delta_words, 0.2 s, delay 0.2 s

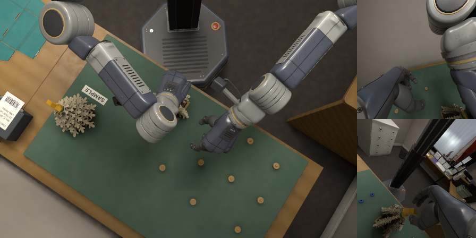R -27 889 188, 0 100 0, 31 0 95, 29, tips 15 25 124, 24 69 126, 6 68 126, -10 40 66, -21 39 60. L 51 847 65, -41 90 13, 40 4 92, 30, tips 15 -16 125, 15 -78 126, 6 -44 74, -10 -40 66, -21 -39 60. Base. Camera 1173, 0 99 12, 100 0 0

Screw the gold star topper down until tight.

R left 1 down 1 ccw 11 open 1t500500500i500500500m500500500r500500500l500500500 L left 2 tipaway 0 close 1t500500500i500500500m500500500r500500500l501500500 B500500500
